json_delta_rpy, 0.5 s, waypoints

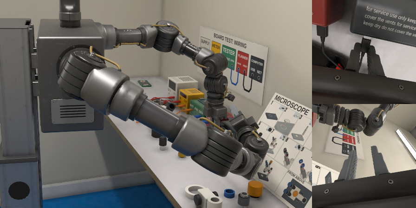R 598 -19 228, 8 96 27, -63 -16 76, 29. L 630 240 50, 7 1 -100, 15 -99 0, 15. Base. Camera 4 -1352 716, 22 93 -31, 98 -22 3

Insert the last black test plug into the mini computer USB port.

{"left": {"position": {"x": 14.6, "y": 2.0, "z": 0.4}, "rotation": {"roll": 0.1, "pitch": -0.1, "yaw": 0.0}, "grip": 0.00}, "base": {"forward": -0.2, "left": 0.0, "turn_left": 0.0}}
